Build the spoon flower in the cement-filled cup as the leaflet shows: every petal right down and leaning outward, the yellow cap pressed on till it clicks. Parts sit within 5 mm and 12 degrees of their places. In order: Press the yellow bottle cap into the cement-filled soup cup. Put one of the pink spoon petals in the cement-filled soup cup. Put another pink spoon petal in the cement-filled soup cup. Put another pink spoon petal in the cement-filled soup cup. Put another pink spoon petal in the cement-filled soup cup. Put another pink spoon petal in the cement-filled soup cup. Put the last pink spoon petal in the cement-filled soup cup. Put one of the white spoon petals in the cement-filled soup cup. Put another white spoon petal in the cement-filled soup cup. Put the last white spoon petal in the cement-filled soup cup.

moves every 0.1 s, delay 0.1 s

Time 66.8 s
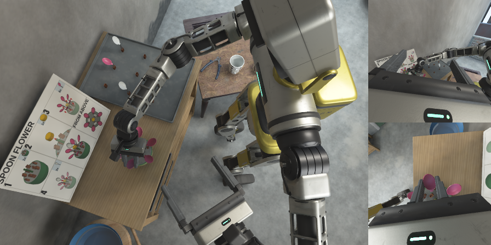C572 R452741284493586450401500514027e496692372 L503634266448516584585519549110e576678201

R500509501500500499500
R499512501
R500511500e500500498
R500512501e500501499
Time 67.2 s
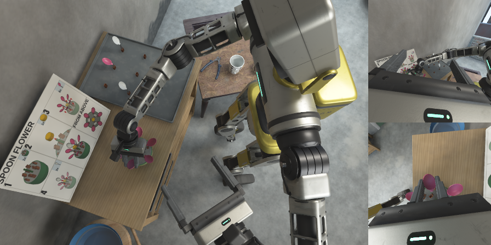C572 R451745285494586450401501514027e496694371 L503634266448516584585519549110e576678201

R500512501
R500511500
R500507500
R500504500
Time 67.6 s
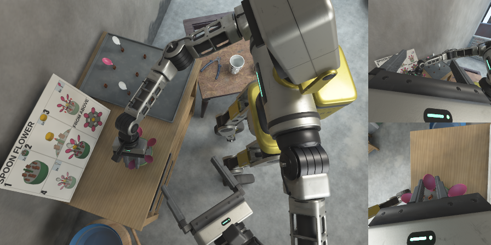C572 R451750285494587450401501514027e497695370 L503634266448516584585519549110e576678201

hold
hold
R500501500500500500519
hold
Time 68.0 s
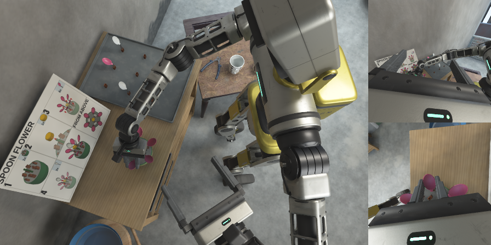C572 R451750285494587450401501514027e497695370 L503634266448516584585519549110e576678201

hold
hold
R500499500
R500494500
R500488500
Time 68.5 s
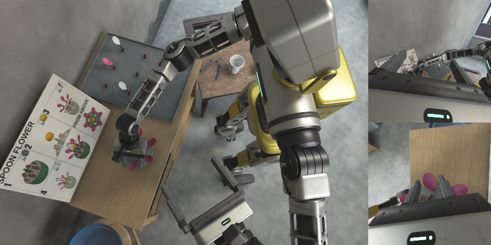C572 R451750285494587450401501514046e497695370 L503634266448516584585519549110e576678201

R500481500
R499478502
R495481515501503500500
R490487530501508500500
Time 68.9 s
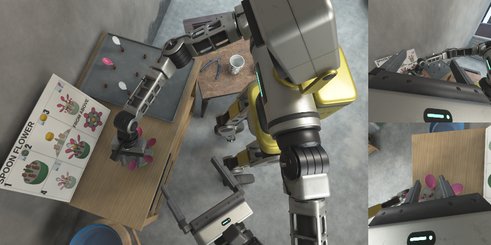C572 R451743285493586450401501514046e495692372 L503634266448516584585519549110e576678201

R486495542500512500500
R484502547500515500500
R483505548500517499500
R484507548501519499500e505501537
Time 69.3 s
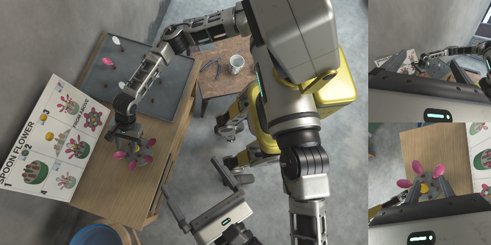C572 R446740302485587453405500531046e495693387 L503634266448516584585519549110e576678201

R484507549501521500500
R484506549501523500500
R484506549501524499500
R483506549501524499500
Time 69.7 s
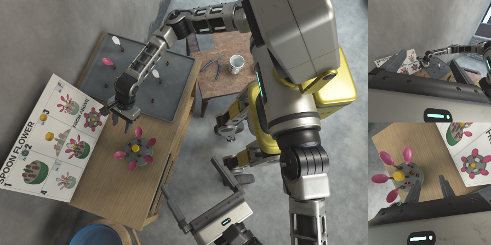C572 R439743323471587461419500559046e498694403 L503634266448516584585519549110e576678201

R483506550500525500500
R484506550500526500500
R484506549501526499500
R484506549501525499500e506498514
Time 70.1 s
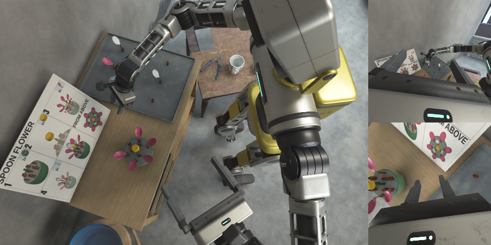C572 R432745346459588474448501585046e503695413 L503634266448516584585519549110e576678201

R484506550501525499500e505496513
R484506550501524500500
R484506549500523500500
R485506549500523499500
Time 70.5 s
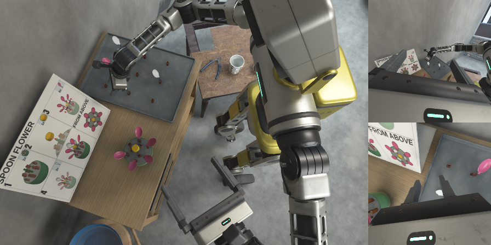C572 R425748368454588492483500599046e505694419 L503634266448516584585519549110e576678201

R484505550501521499500
R484506549501519500500
R484506548500517500500
R486508545500515500500
